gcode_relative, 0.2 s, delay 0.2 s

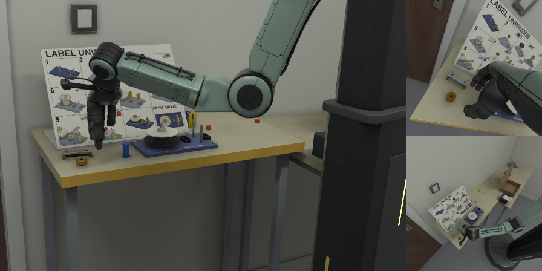R 546 284 919, 1 1 -100, 91 -40 1, 52, tips 19 18 149, 31 89 150, 8 89 150, -14 49 80. Base. Camera -688 893 1372, 75 -59 -31, -61 -79 4

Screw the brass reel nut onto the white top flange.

G91 G1 X0.5 Y5.8 Z-1.0 A-0.2 B0.0 C0.4 S46.3
M100 (thumb) 0.0 -0.2 0.1
M100 (index) 0.0 2.1 1.0
M100 (middle) 0.0 3.1 1.0
M100 (ring) 0.0 -1.1 0.4
